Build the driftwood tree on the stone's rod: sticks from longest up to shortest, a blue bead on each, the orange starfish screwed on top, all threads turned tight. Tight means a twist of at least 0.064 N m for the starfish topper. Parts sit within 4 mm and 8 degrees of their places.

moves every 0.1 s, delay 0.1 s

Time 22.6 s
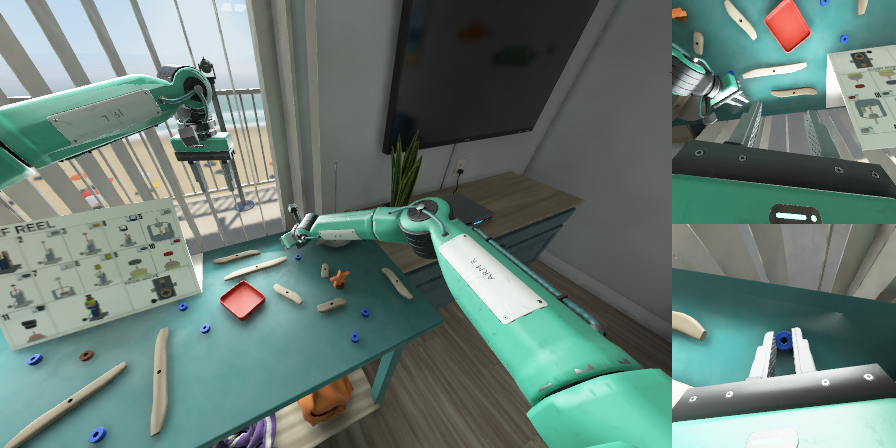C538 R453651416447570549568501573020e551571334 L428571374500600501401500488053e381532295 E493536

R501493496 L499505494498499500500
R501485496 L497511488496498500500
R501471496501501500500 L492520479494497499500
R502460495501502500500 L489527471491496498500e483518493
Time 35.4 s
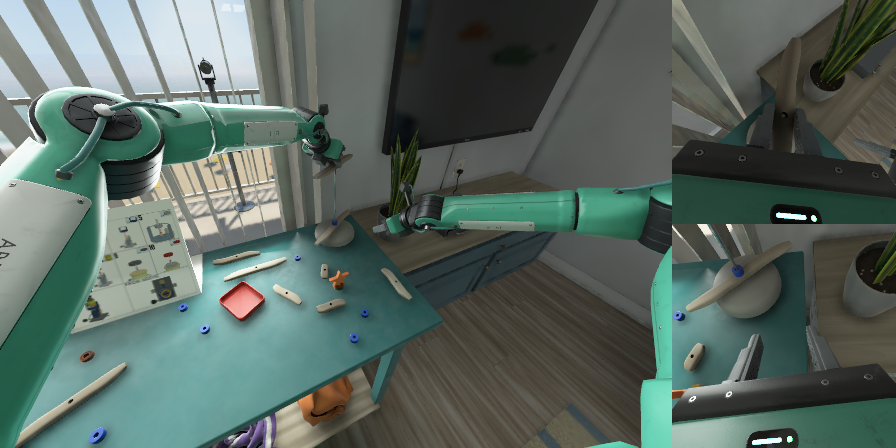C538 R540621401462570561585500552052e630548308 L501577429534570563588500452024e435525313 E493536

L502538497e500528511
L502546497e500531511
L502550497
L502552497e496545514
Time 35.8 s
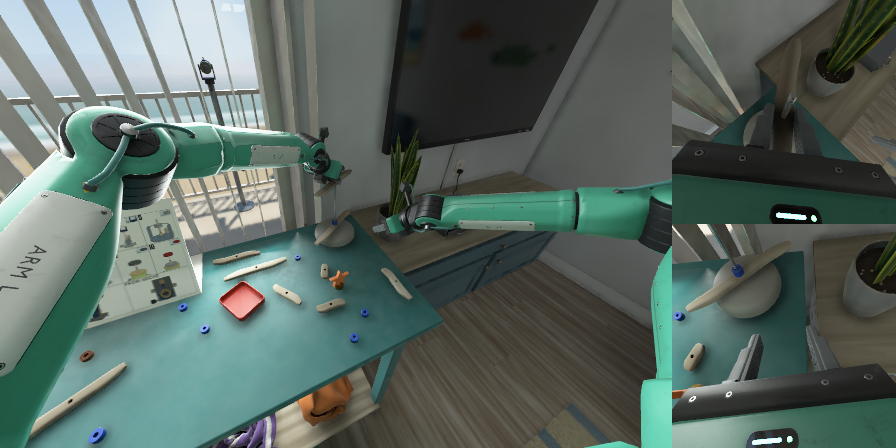C538 R540621401462570561585500552052e630548308 L501596429534570563588500452024e436531316 E493536

L502553497e496548513
L502552496e496549512
L503550495e497551511
L503544496e499548508
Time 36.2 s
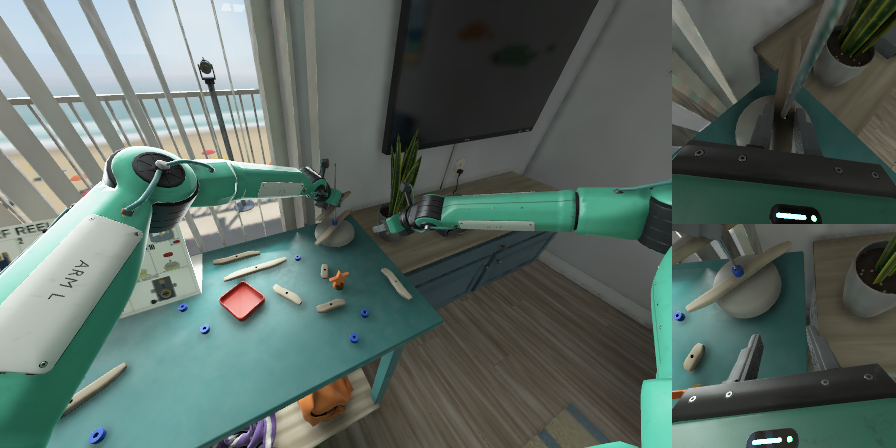C538 R540621401463570561585500552052e630548308 L501616429534570563588500452024e436542319 E493536

L503535496500501499500e499541505
L503524495e499535505
L503514495e497529503
Le496525503
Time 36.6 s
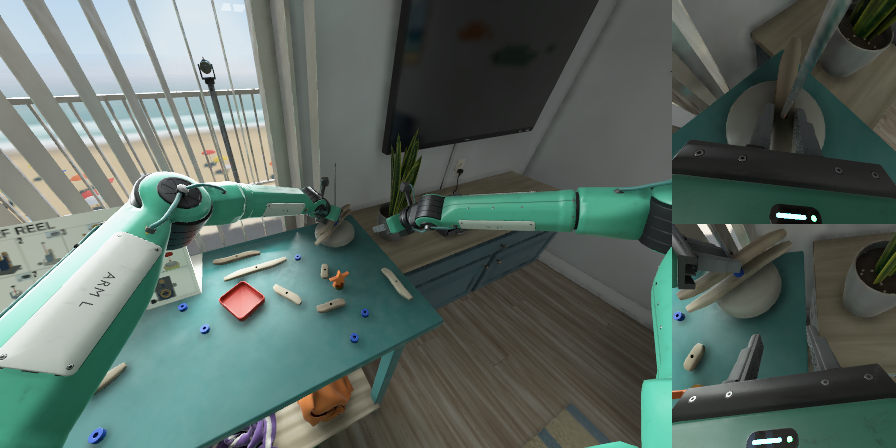C538 R540620401462570561585500552052e630548308 L501630429535570563588499452024e437553321 E493536

L503500496
hold
hold
L503500496500500500528
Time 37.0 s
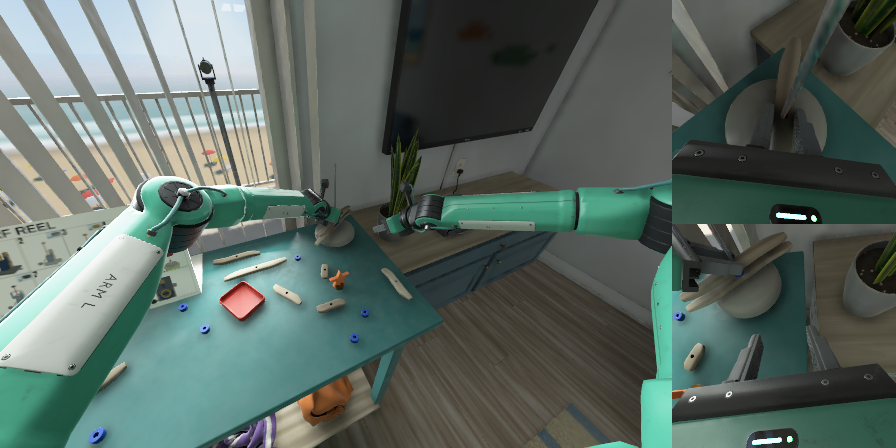C538 R540620401462570561585500552052e630548308 L501631429535570563588499452024e437554321 E493536

hold
hold
hold
L500496494
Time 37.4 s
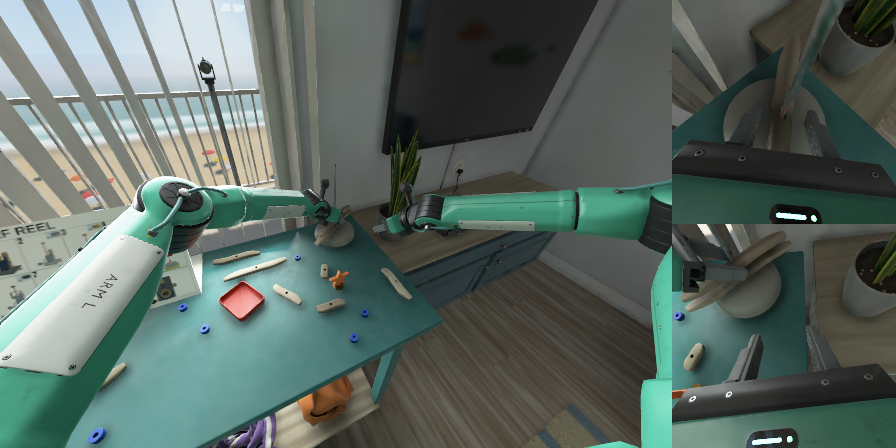C538 R540621401462570561585500552052e630548308 L501631429535570562587499452052e437554321 E493536

L498493490e487511501
L495485485e478505500
L492476479e469495496
L491465477e470485494
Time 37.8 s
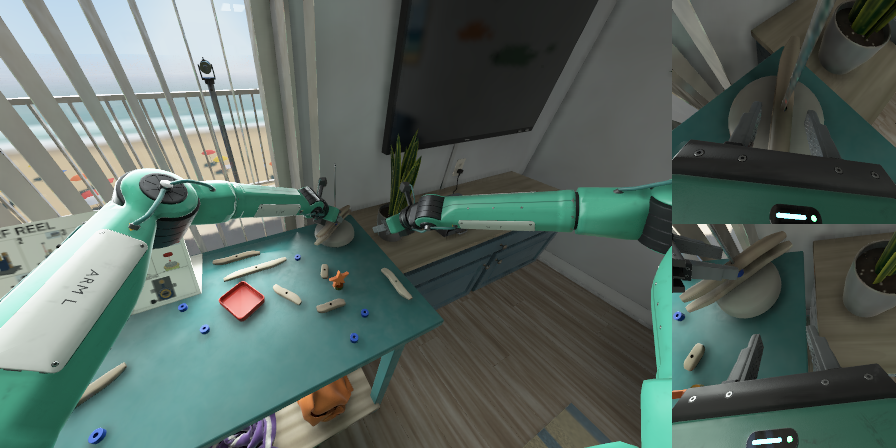C538 R540621401462570561585500552052e630548308 L499627425535570563588499452052e432550320 E493536

L492456478500500501500e473480492
L490457475e472479490
L486466468e463485488
L481482460500500500500e454497487
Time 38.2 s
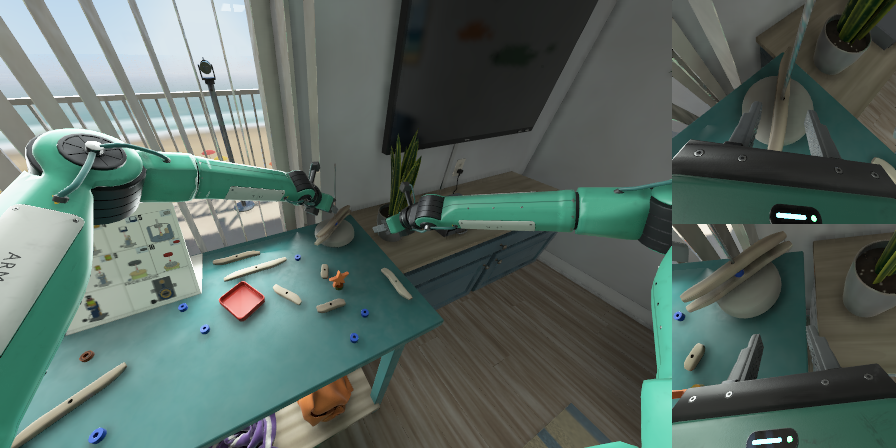C538 R540621401462570561585500552052e630548308 L492608414535570563588500452052e418532314 E493536

L478497455e450506486
L477508453e454509486
L478515453
L479519455
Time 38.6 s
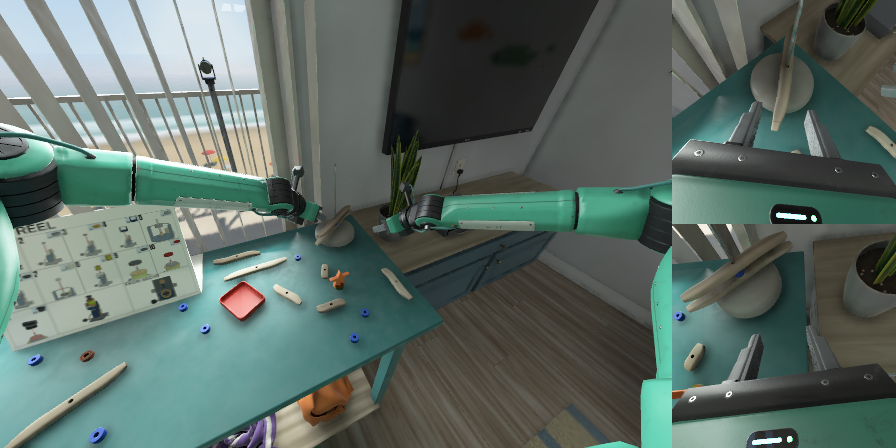C538 R540621401462570561585500552052e630548308 L484608397535569563588500452052e403531308 E493536

L481520460
L486517468e475515490
L491513477e483511493
L496508487e491508497
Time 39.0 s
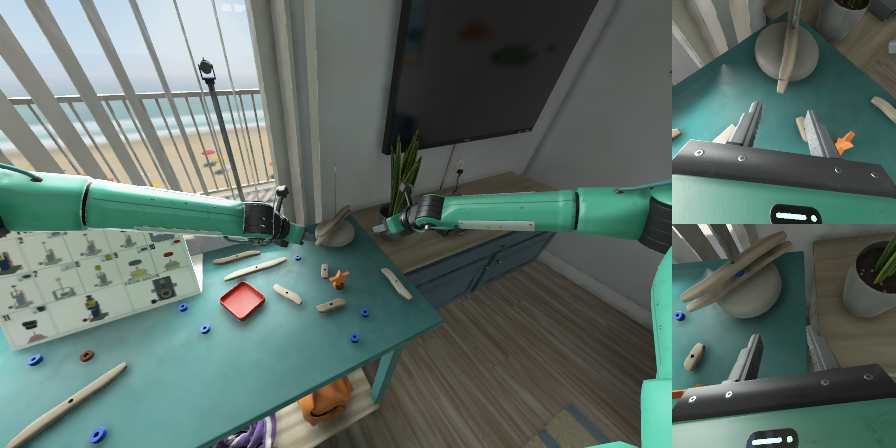C538 R541620401462570561585500552052e631548308 L476614382535569563588500452052e389535302 E493536

L499504495500499500500e497506500
L501502498
hold
hold
hold
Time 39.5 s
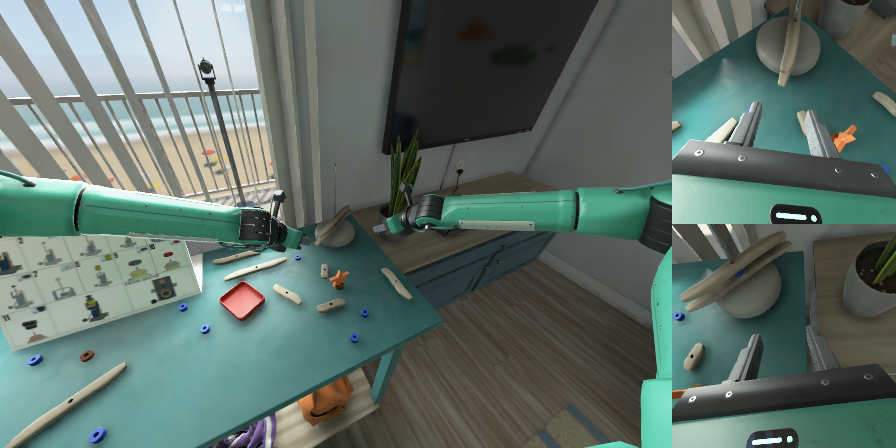C538 R541620401462570561585500552052e630548308 L475616381535569563588500452052e386536301 E493536

hold
L501502498
hold
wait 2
B500504503
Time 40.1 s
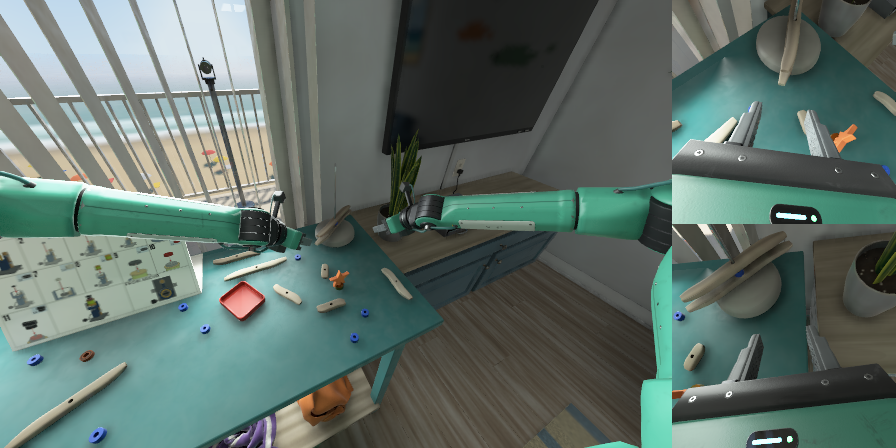C538 R541620401462570561585500552052e630548308 L474616381535569563588500452052e386537301 E493536

B498514514
B496528528
B493541540
B492552548
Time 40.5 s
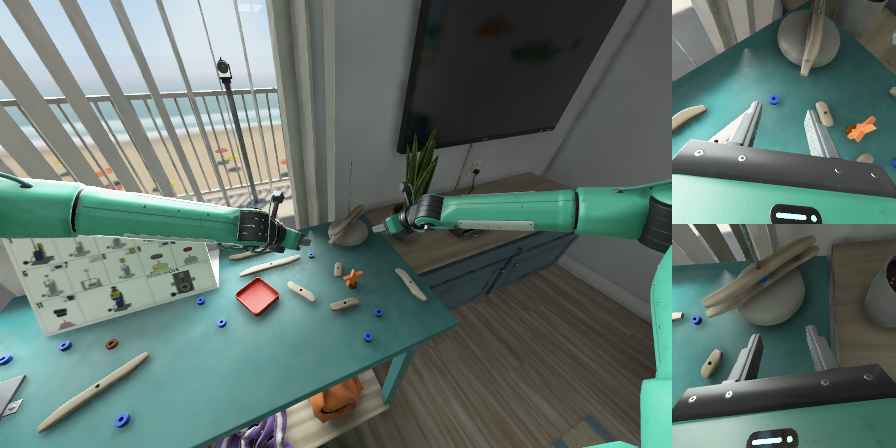C538 R538621400462570561585501553052e627547306 L472616379534570563588500452052e382537298 E493536

B491557554
B490558557
B490554556
B491544546
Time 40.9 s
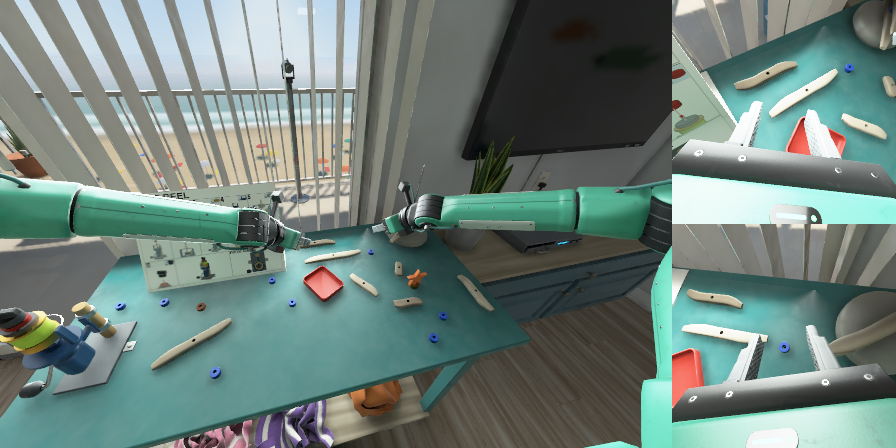C538 R540620400463570561585499552052e637547306 L474616380535569564588499452052e391537304 E493536

B493533535
B496521522
L502501498500500501500
hold
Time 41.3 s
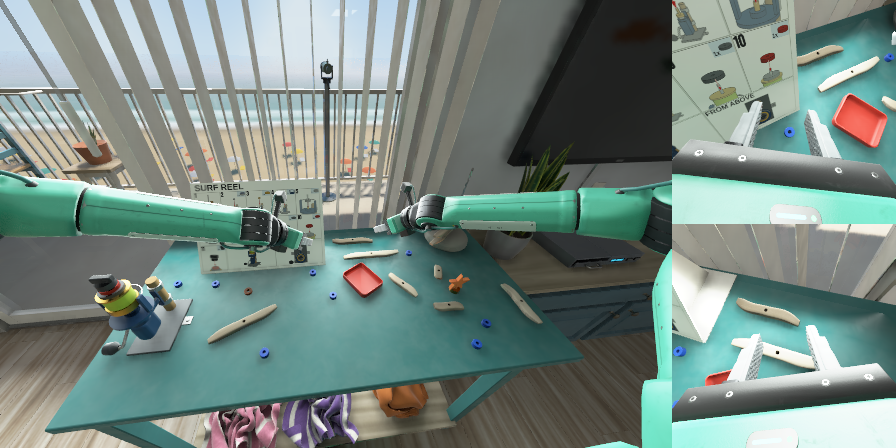C537 R542620401463570561585500552052e632548309 L476616381535569563588500452052e388537302 E493536

hold
hold
hold
hold
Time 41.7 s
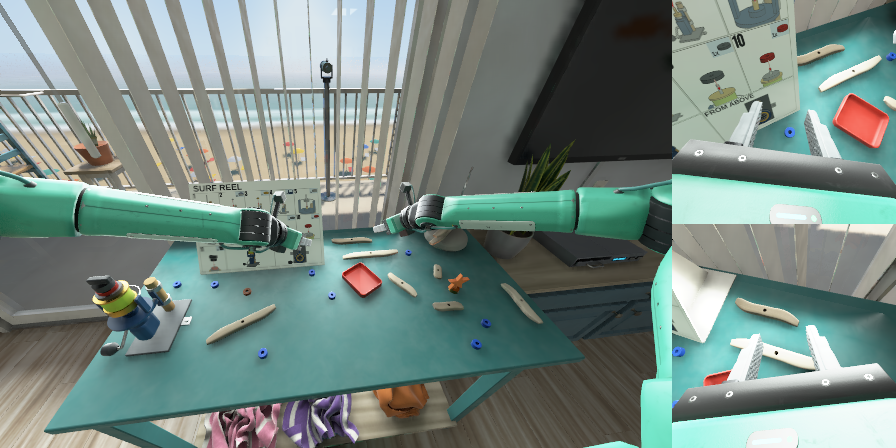C538 R540621401462570561585500552052e630548308 L474616380534569563588500452052e386537301 E493536

hold
hold
R501501498 L495500498500501500500
R500500498 L486499498499503501500e486505492
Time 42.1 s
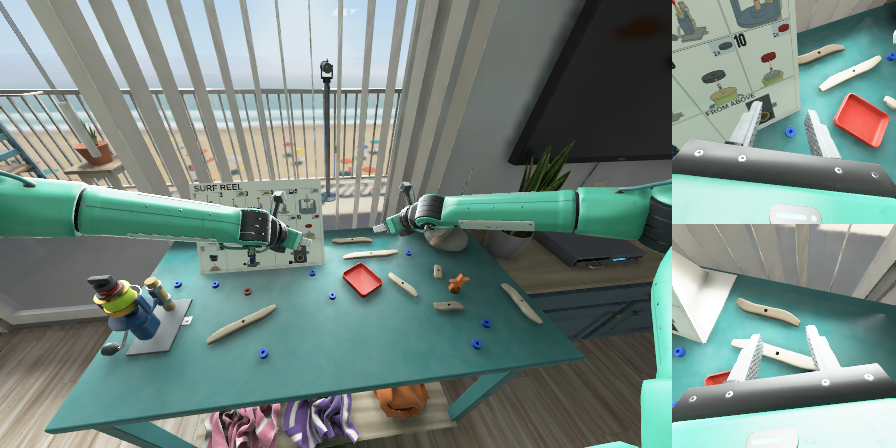C538 R540621401462570561585500552052e630548308 L473616380535569563588500452052e385536300 E493536

L474499497498507502500e477506485
L466500496497510502500e472507480
L458499495497511501500e467513475
L456498495497512501500e467517474
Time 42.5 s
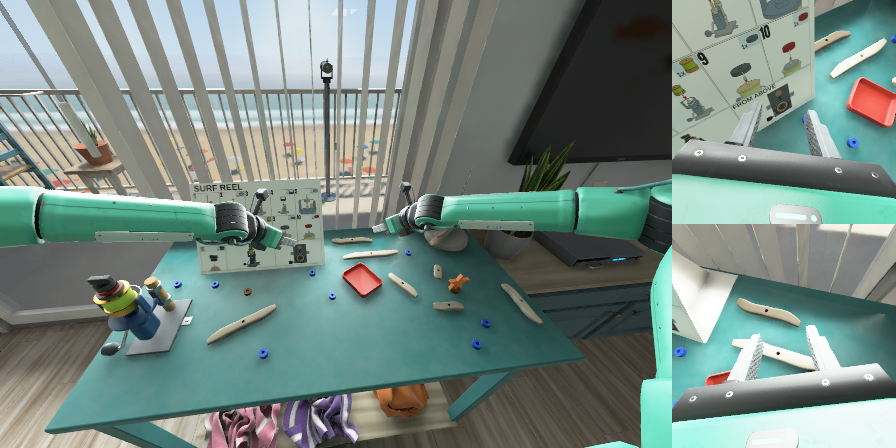C538 R540620401462570561585500552052e630548308 L461615380540572557582501443052e377538295 E493536

L453498495498514501500
L453498495499514501500
L451500495499514501500
L452500495500514501500
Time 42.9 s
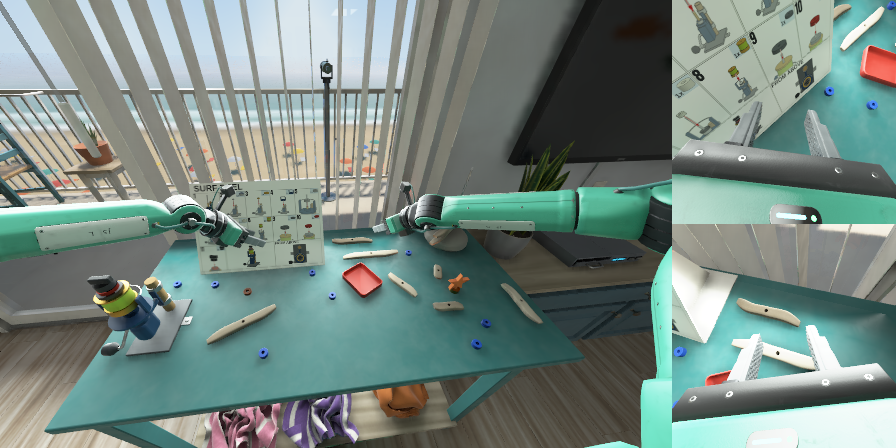C538 R540620401462570561585500552052e631548308 L439614379549574547569500428052e363544282 E493536

L452500496500514500500
L452501497500514500500
L451504498500514500500
L451507498501513499500e499521501
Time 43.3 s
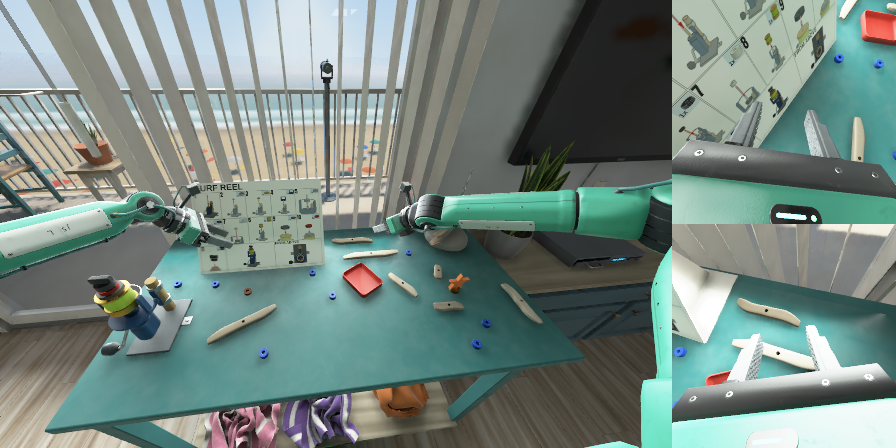C538 R541620401462570561585500552052e631548308 L417615378557574536553500415052e354557272 E493536

L452510496501512499500
L453513494501511499500
L455518490500510499500
L456522486500508499500
